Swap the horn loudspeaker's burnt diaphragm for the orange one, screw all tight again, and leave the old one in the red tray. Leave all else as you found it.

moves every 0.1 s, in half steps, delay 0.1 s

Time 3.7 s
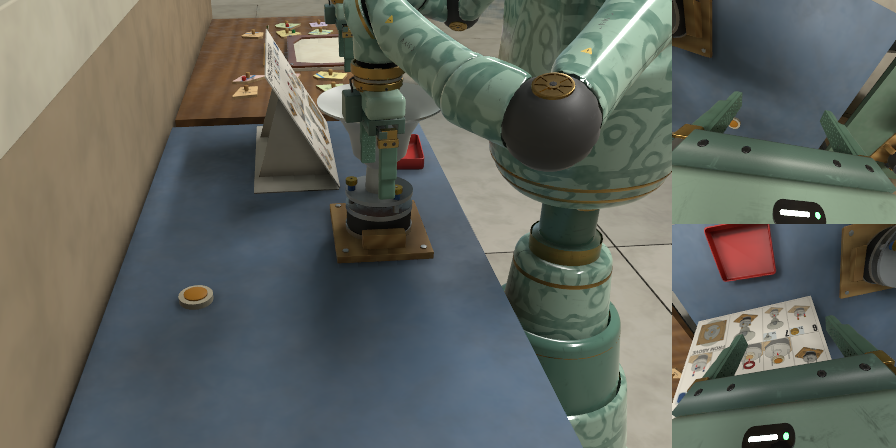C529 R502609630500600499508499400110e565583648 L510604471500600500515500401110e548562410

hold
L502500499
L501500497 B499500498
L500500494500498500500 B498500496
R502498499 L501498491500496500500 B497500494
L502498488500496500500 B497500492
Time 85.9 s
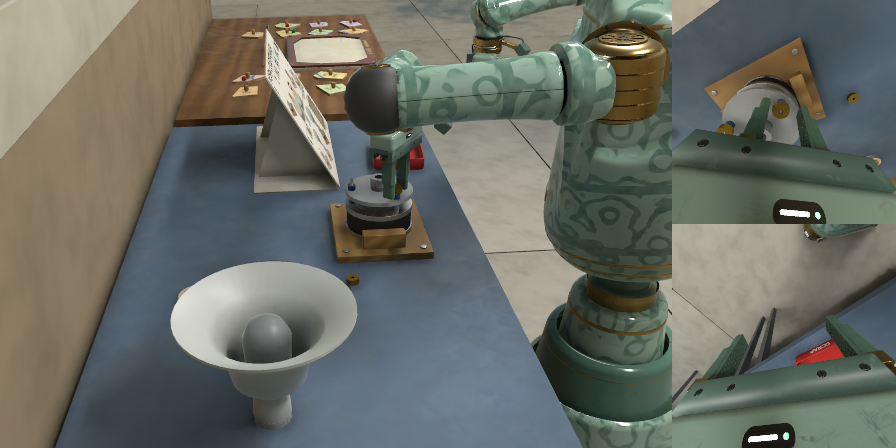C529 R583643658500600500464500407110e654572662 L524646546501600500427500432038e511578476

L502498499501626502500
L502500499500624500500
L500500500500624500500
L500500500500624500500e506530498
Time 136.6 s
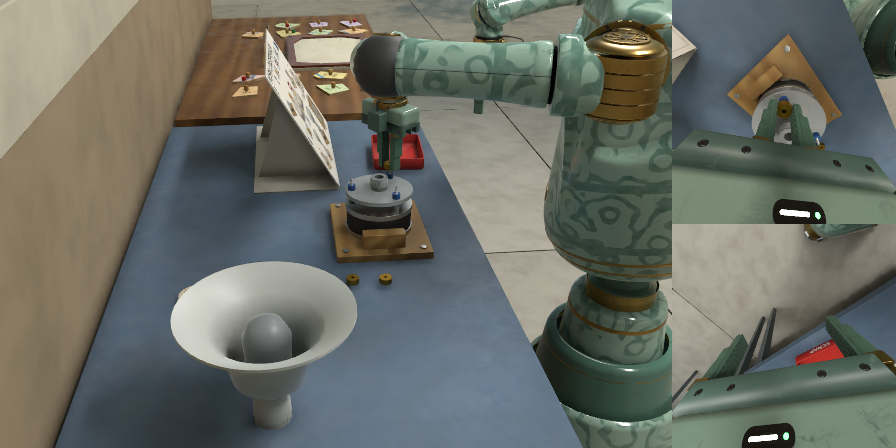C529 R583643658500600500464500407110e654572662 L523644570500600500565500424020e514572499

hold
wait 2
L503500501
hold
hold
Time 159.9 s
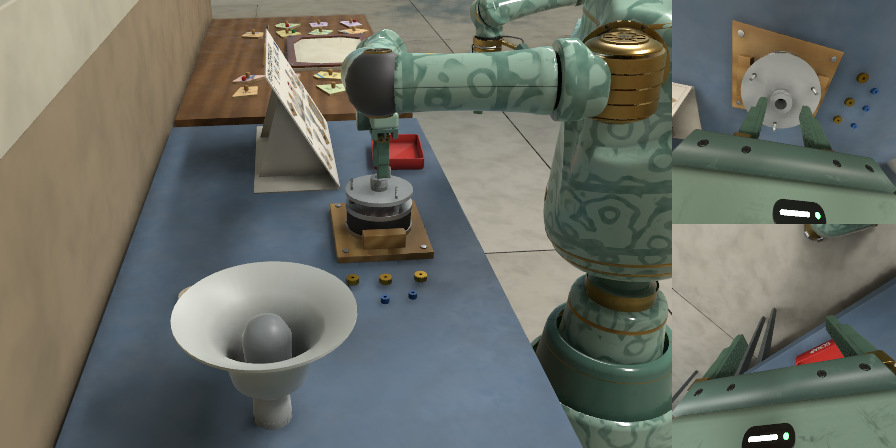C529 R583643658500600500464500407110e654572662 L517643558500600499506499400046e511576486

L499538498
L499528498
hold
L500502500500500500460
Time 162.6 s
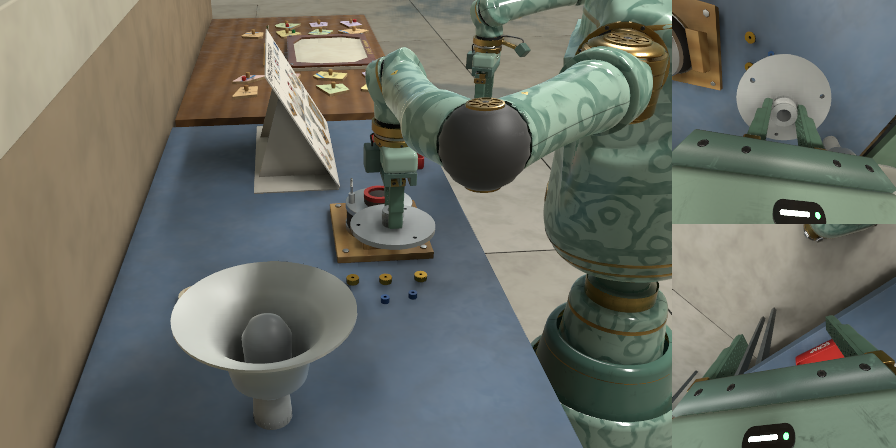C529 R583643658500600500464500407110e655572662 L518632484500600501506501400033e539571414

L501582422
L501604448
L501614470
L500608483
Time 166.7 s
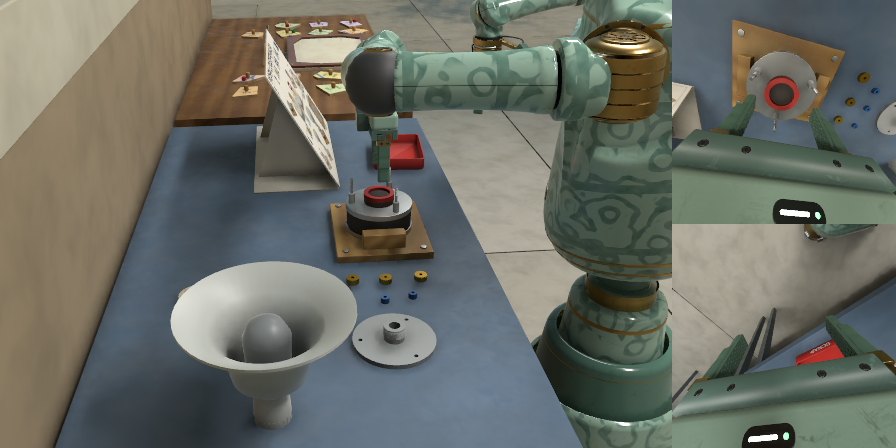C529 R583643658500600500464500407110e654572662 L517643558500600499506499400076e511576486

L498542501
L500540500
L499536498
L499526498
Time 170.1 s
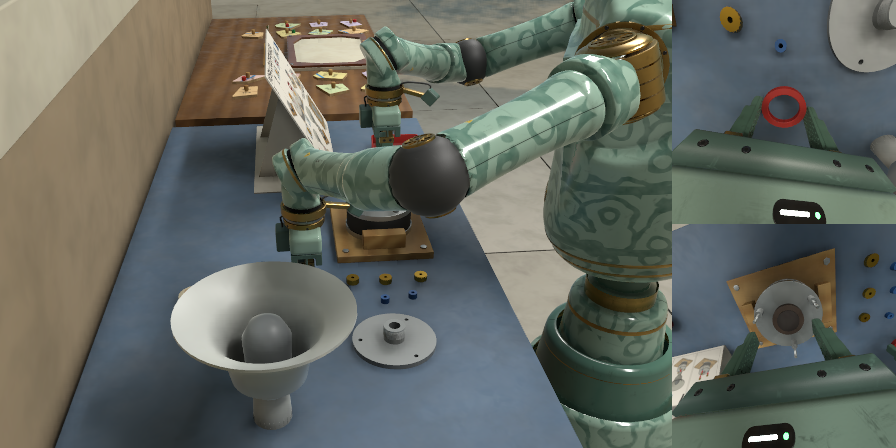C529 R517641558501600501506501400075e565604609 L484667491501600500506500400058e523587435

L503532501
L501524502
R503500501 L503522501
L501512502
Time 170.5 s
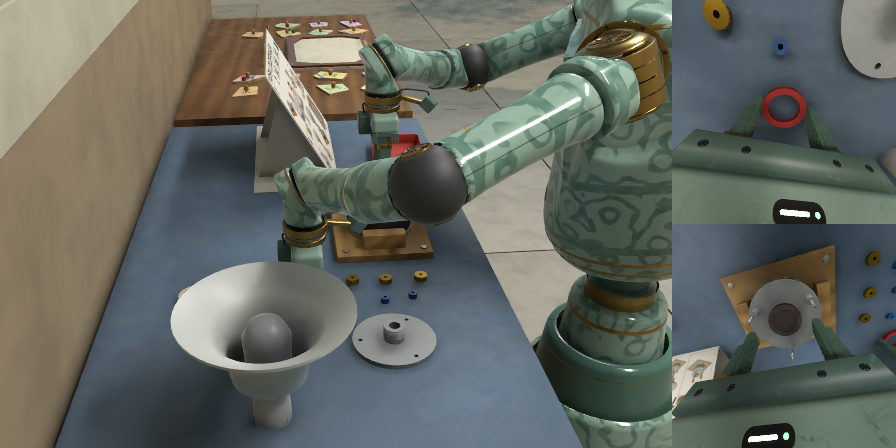C529 R517642558500600501506501400075e566605609 L484673491501600500506500400058e523590436

hold
hold
R497510499 L502500499500500500517
R496520500
R493530499
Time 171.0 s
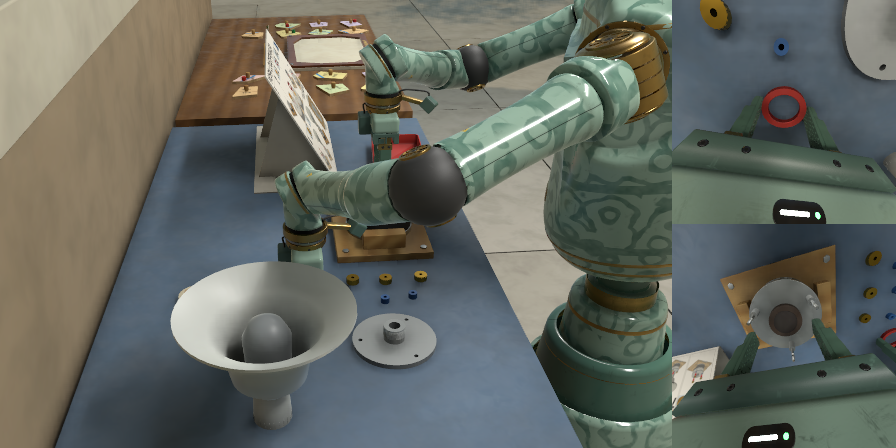C529 R517644558500600501506501400075e566607608 L485674491500600500506500400075e523590436

R495536498
R497538499 L500498500
R500536500 L500496500
R500530500e515526490 L500486500
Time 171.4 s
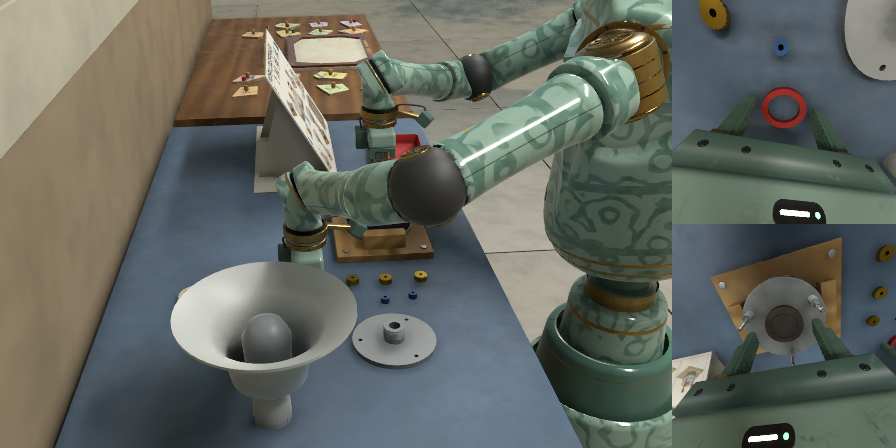C529 R516651558501600501506501400075e568612606 L484674491500600500506500400075e523590436

R503526501 L500474500
R502514499 L500462500
R502504499501500502478 L503452501
L503440501
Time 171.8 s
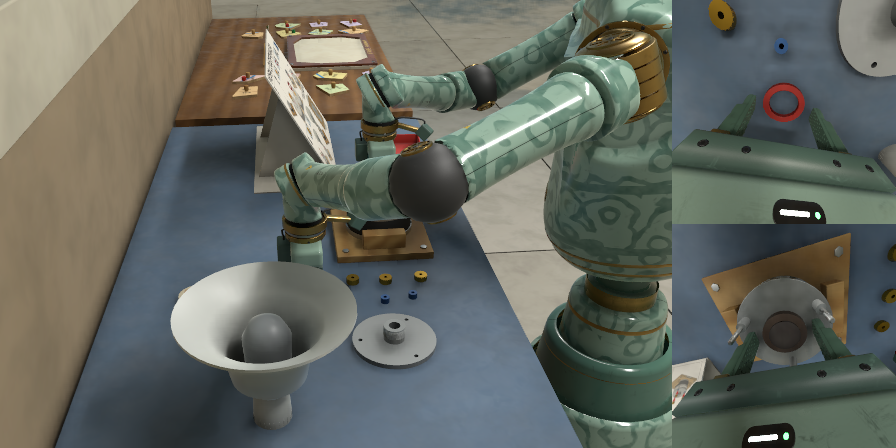C529 R516655558500600501506501400075e570615605 L484668491500600500506500400075e523587434

L502430499
L500424500
L503426501
L503442501500500500500
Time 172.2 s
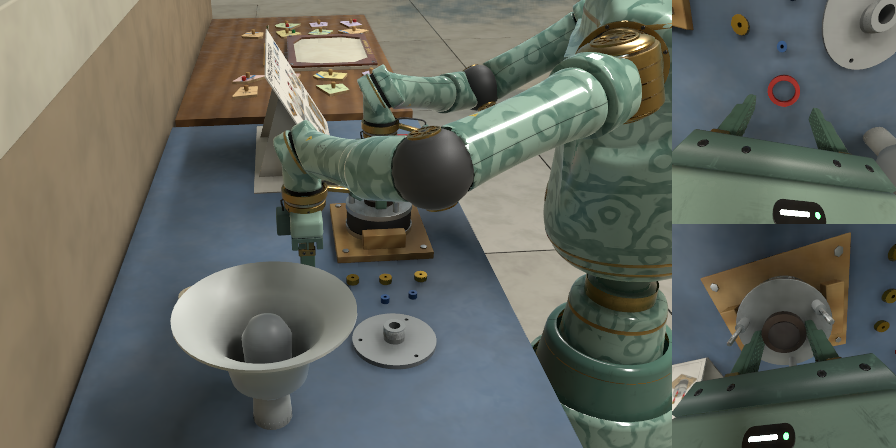C529 R516656558500600501506501400057e570615605 L484653491500600500506500400075e524581432

L502460499
L500480500
hold
hold
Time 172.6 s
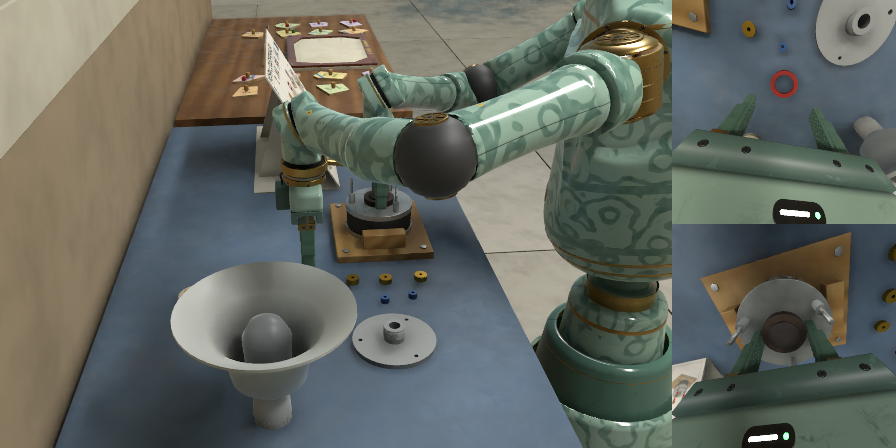C529 R516656558500600501506501400057e570615605 L484646491500600500506500400075e524579431

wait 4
R501498502
hold
hold
R501480502 L491500504500526496500
R501460502 L477504507501554491500
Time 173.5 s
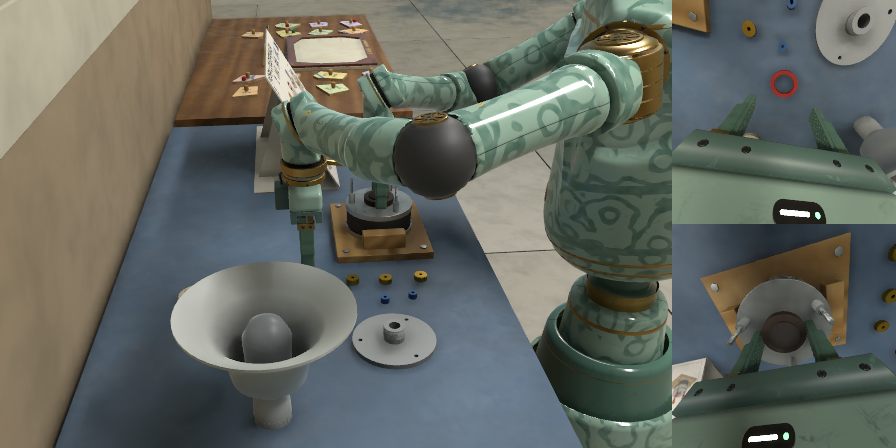C529 R516654558500600501506501400057e570614605 L484646491501600500500500400075e523579432

R501444502 L465510510497580486500
R502436499499500498500 L456512509494594485500
R500428500 L452512508492602486500
R503430507e481452518 L451512507488606487500
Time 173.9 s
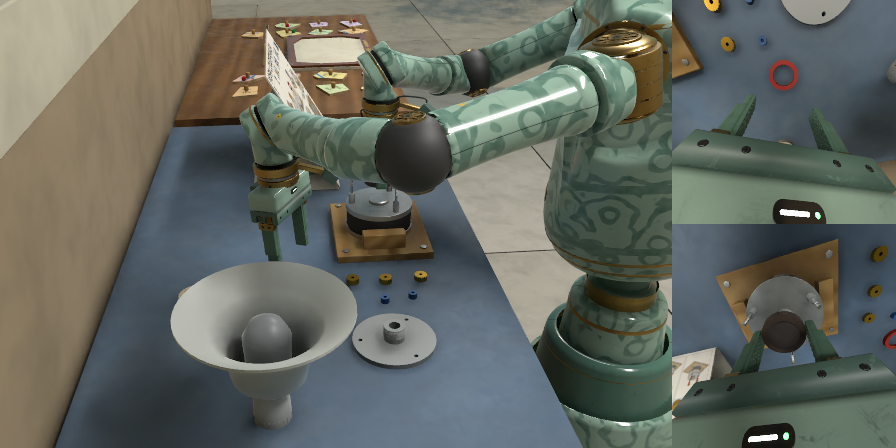C529 R516641558500600501506501400057e565605609 L475649493510599493440501420075e518582444

R511446549e502466549 L451512507486606491500
R520464593500502500500e522468588 L448512506484606493500
R526480623e540472607 L445512507481604497500
R526494630499502498500e553486600 L443512508480604499500
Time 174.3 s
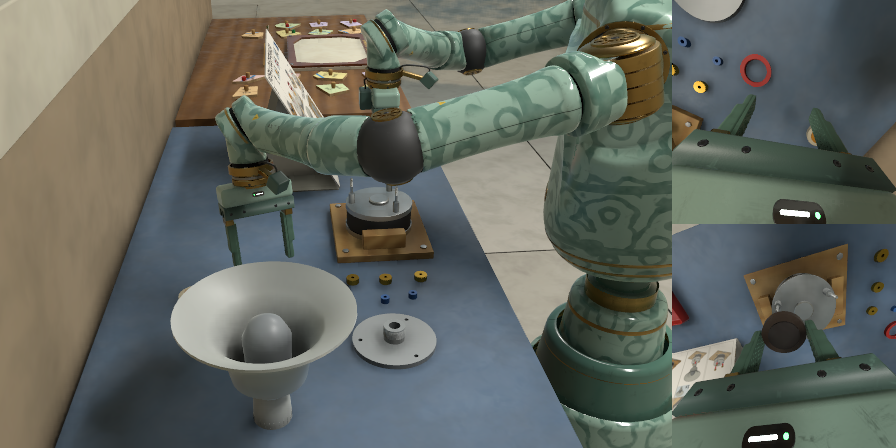C529 R519633574499600500505500400057e569598624 L464652495505597476401501483075e513586459

R526498630499504498500e563498587 L440512507480606504500
R526500630e565504577 L438512507481606507500
R525500632502502499500e566504568 L438510512484606513500e503510497
R527502631502502499500e567504559 L439512514486606514500e505508481
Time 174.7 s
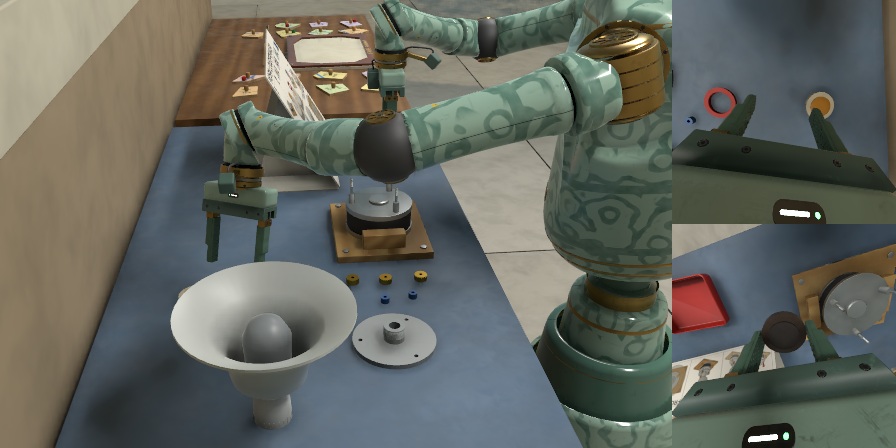C529 R524633601500600500503500400057e582599640 L451654497480593468417501555075e513590464

R524498630e566500551 L439512516489608515500
R526498630502504499500e563500544 L443516519491608516500
R526500630e558502537 L450520520497610519500
R524506626503502501500 L459524521500610517500
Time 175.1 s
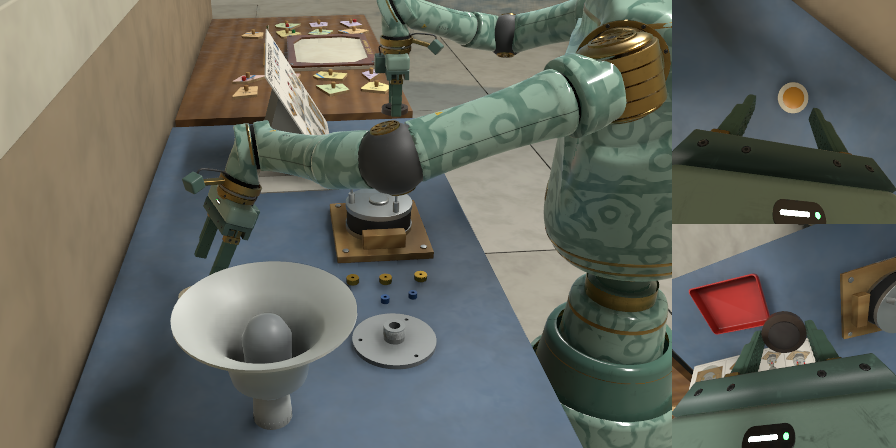C529 R529633629501600500501500400057e595599650 L440658501454588489479501598075e515592457

R520528615503502501500 L472524516501596513500
R518558598503504501500 L484520513501574508500
R513590570 L494512507502542506500
R506604543503504501500e519566471 L499502503503516503500
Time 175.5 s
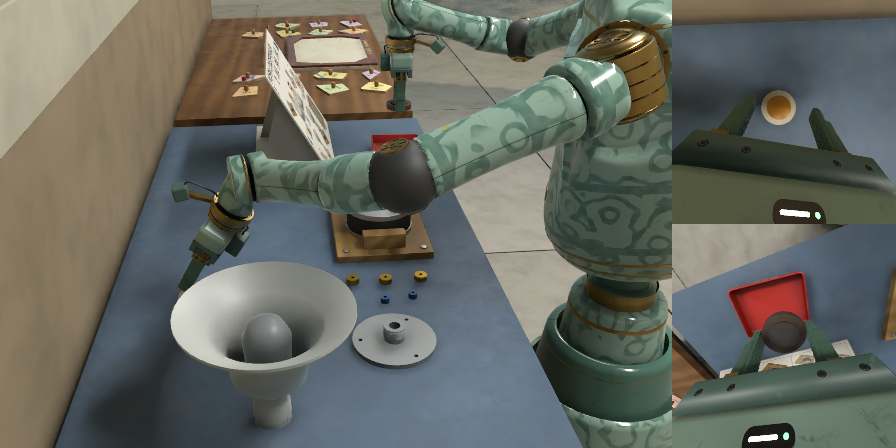C529 R533644650500600500499500400057e604605651 L436663504451586516532501595075e518595451

R502588516
R501560504
R499530498
hold
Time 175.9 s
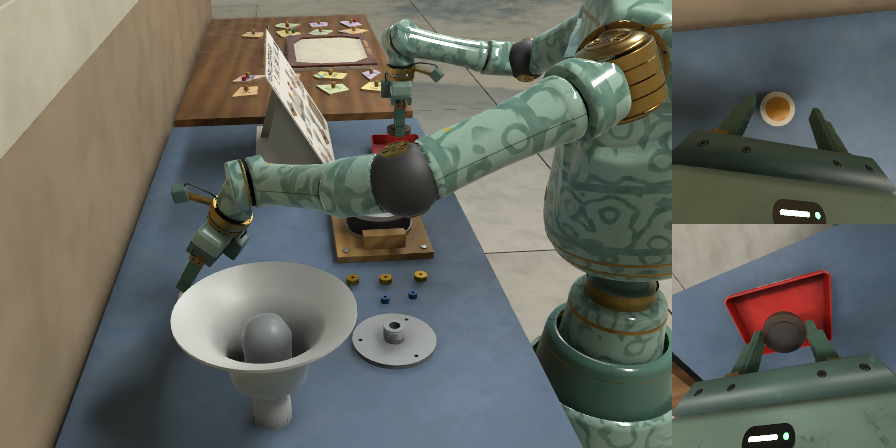C529 R533658652500600501498501400057e605613647 L436663504451585517533500594075e518595451

hold
hold
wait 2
R500508500 L494510496
R498518501 L491522493
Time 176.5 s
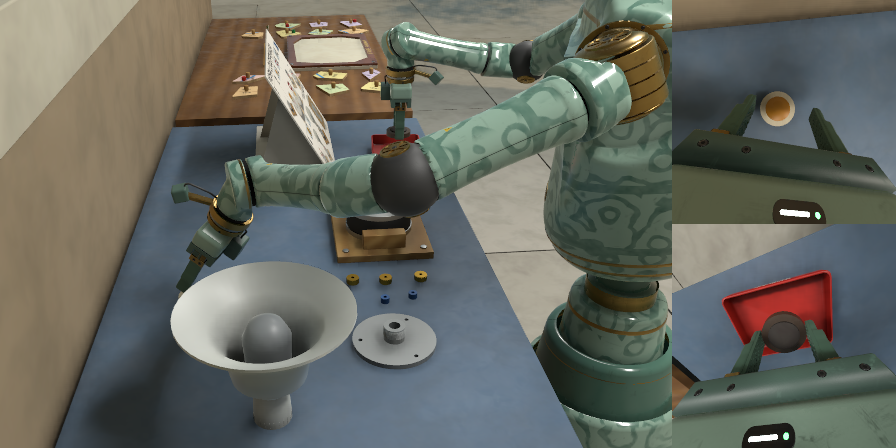C529 R533658652500600501498501400057e605614647 L436664503450585517533500594075e518595451

R498526501 L493532494
R496526501 L497534499
R499530503500498500500 L500532500
R500534500 L502526499
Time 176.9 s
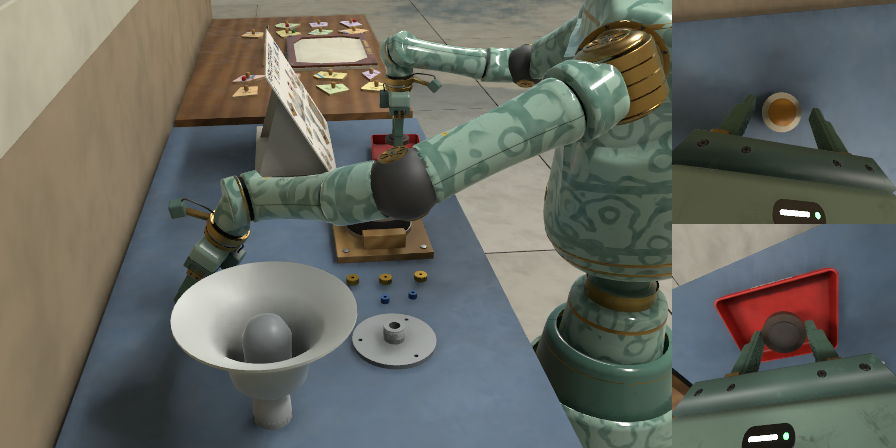C529 R532664652500600501498501400057e605616645 L435671503451585517533500594075e518599455

R502534499 L502514499
R502528499 L500504500500500500478
R500524500
R500520500
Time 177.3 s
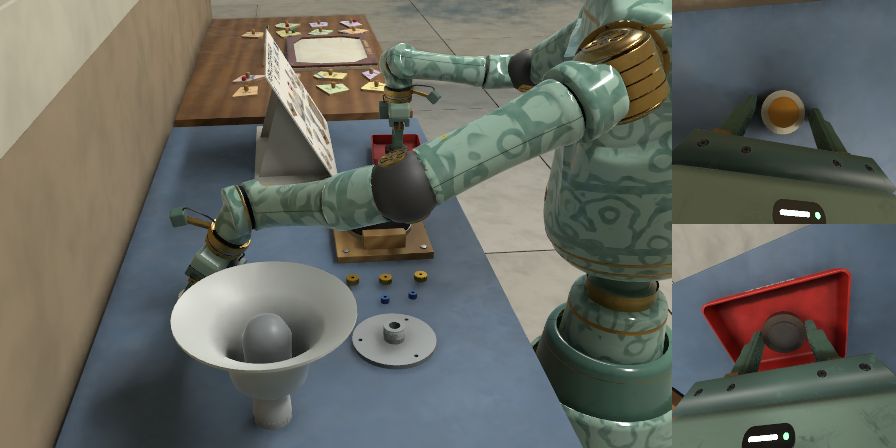C529 R532671652500600500499500400057e605618643 L435673503451585517533500594055e518600456

R500512500
hold
hold
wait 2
R503500501500500500518 L502482499
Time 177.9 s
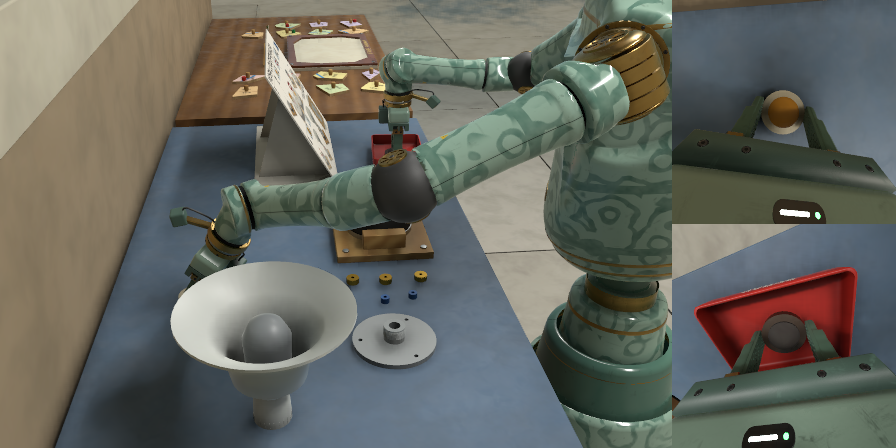C529 R532672652500600500499500400057e604618643 L435673503451585517533500594056e518600456

L502464499
R502500499 L500446500
L501432502500502500500
L505412502500508500500e496456469
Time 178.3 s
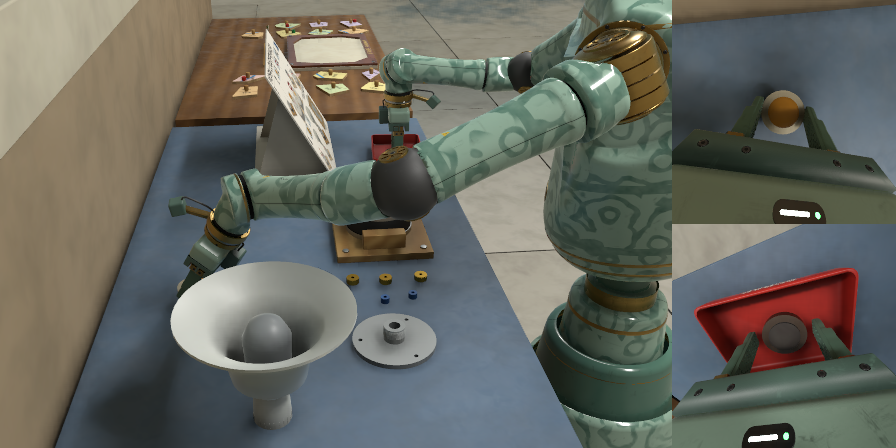C529 R532673652501600500499500400075e605619643 L435665503451585517533500594056e518595451

R500496500 L510396509500516500500e497448465
R500486500 L522388517500520500500
R500474500 L539392528500522500500
R500462500 L563414544500522500500
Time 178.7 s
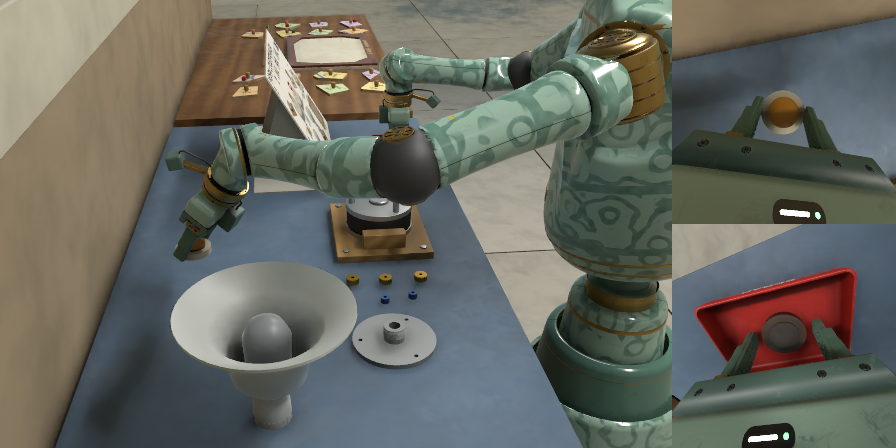C529 R532671652501600500499500400075e605618643 L437644505452585522543501590056e518585444

R502454499 L583446557499522498500
R502440499 L596476569499520498500
R503432501 L602492573499520498500
R502426499 L607500574499520498500
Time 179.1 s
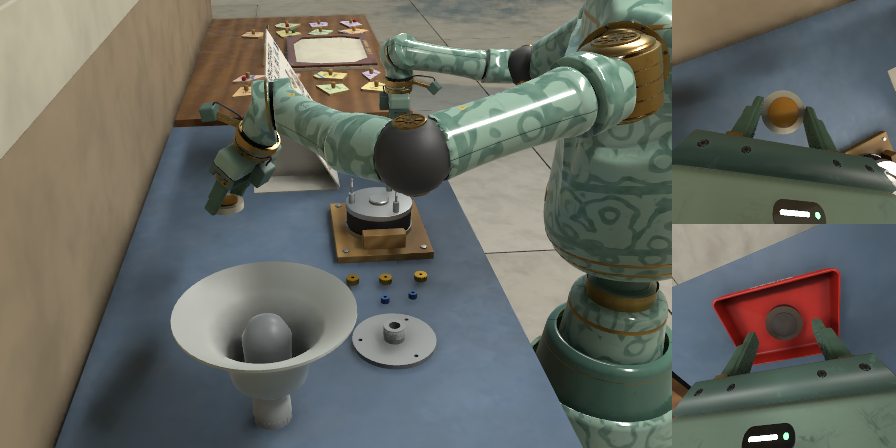C529 R532660652500600501499501400075e605613647 L455633517456585529556501583056e519582440

R502426499e493468516 L609502573502518499500
R502440499e492474512 L608502576502518499500
R500458500 L608502576499518498500
R500480500 L608502576499518498500
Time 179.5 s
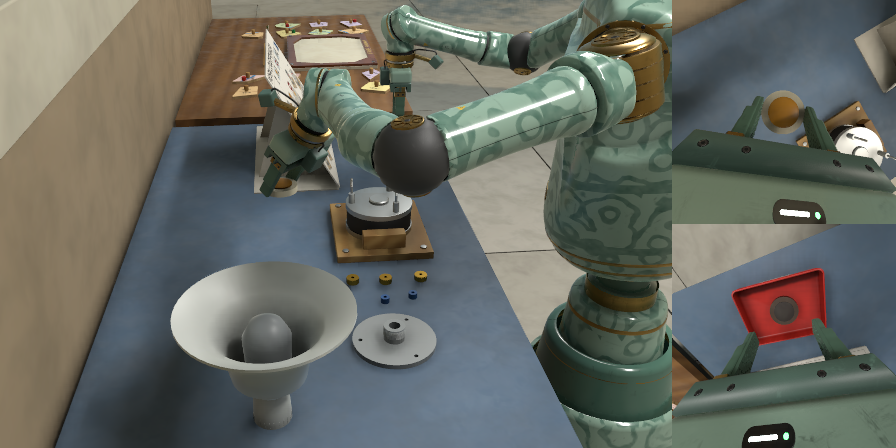C529 R533647652500600501499501400075e603608650 L477634532460585535566501575056e518584444

L605500574500518500500
L606500572500518500500e482502552
L606502572499518498500
L604508571499520498500
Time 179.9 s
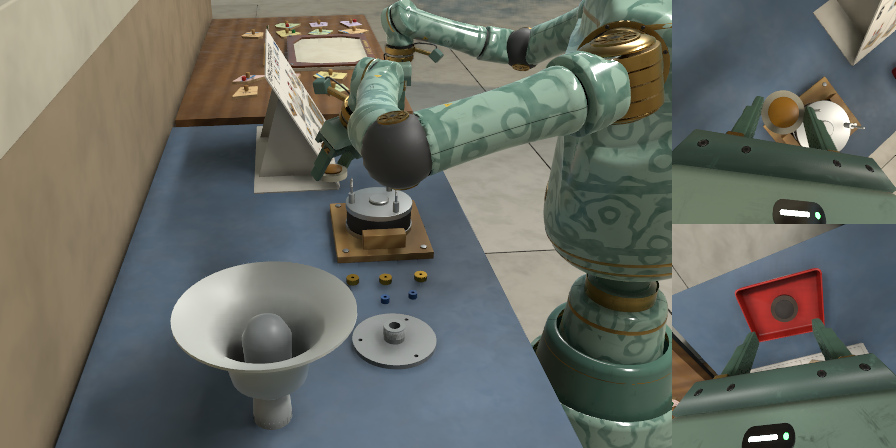C529 R532645652500600500499500400075e603607650 L499634548465585539575501566056e514584455

L595520565500520500500
L565534543500516500500
L534544521502510499500
L511546506
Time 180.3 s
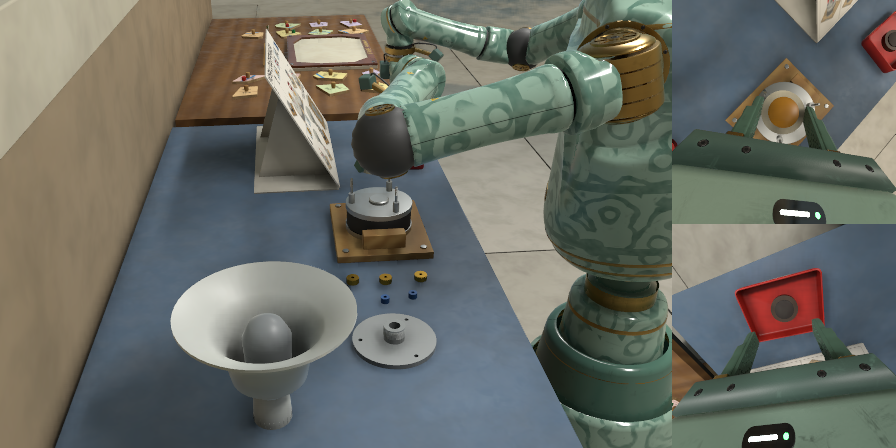C529 R532645652500600500499500400075e603607650 L515639559470585543583501556056e513590465

L503542501
L500536500
L499530498
L501518497
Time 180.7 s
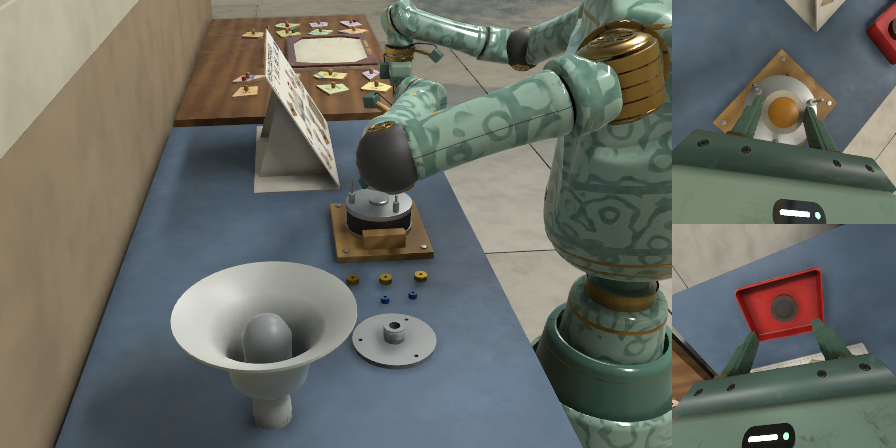C529 R532645652500600500499500400075e603607650 L516648559471585544583500555056e515595465

hold
hold
L500498500
hold
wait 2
